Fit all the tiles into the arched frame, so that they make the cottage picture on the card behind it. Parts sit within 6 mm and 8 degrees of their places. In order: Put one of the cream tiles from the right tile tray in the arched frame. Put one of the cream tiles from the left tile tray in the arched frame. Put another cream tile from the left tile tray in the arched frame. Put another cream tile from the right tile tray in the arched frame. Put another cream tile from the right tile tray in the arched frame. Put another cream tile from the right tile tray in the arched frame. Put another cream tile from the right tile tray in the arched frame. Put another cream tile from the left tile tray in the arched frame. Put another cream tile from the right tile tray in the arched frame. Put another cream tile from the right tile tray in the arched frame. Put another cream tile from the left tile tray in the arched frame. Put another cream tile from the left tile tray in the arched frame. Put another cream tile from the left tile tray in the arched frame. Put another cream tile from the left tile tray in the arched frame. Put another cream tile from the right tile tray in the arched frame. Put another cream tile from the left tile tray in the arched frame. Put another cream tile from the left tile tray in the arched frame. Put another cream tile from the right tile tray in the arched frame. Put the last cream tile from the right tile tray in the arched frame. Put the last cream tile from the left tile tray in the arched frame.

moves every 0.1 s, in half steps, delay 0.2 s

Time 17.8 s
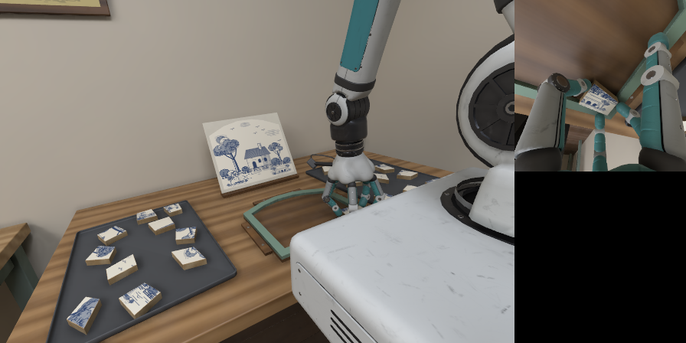C519 R559577386512599503599488499057t500463646i600468640m521530647r479528646l411471645e561426336

R502486499i508497493l487496492
R494472500i507498495l485495489
R482462500498500501500t500501500i511497490m500499500r501500500l486496489
R459462504t500503499i509497492m499497499r502498499l491497493
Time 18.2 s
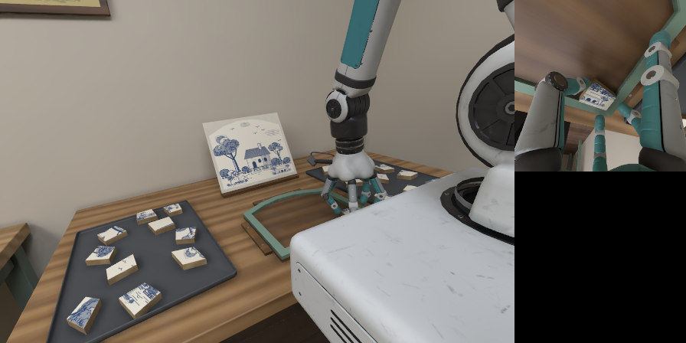C519 R558575386512599503599488499062t500461646i602467638m523532647r476531646l400467639e562425334

R434468509500498503500t500501500m500499500r501500500l495498495
R413478512498498504500t500501500m499499500r501499500l498499499
R400488512498500504500t500504499i497501503m497497499r502497499l503501502
R394494514500500506500t500500501i501500499m500501500r500500501l499500499
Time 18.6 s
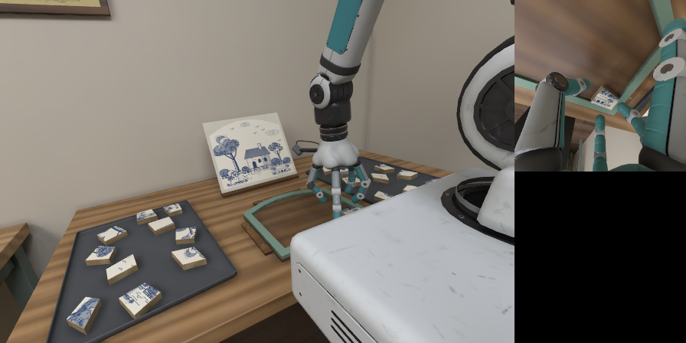C519 R547567387511599503599489499060t500462646i612464630m522530646r478531646l389464630e560423328

R392498516498498507500
R393500513l498499499
R394500514500498506500t500499500m501501501l499500499
R394498514498498507500
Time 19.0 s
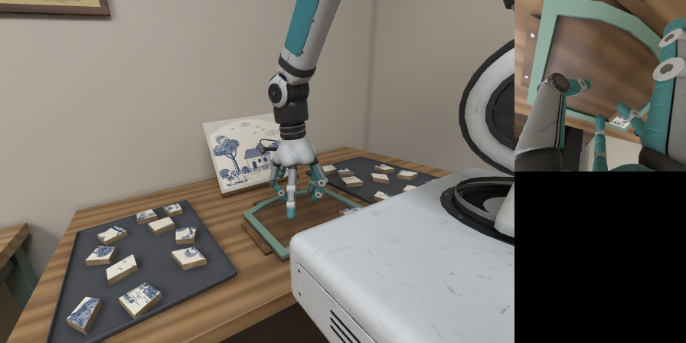C519 R523566390508600502600492500059t500463647i612464630m522530646r478531647l388464629e552425332

R395498513498498507500
R394498514500500506500l497499497
R394498514500500506500l496499496
R395498513500498506500
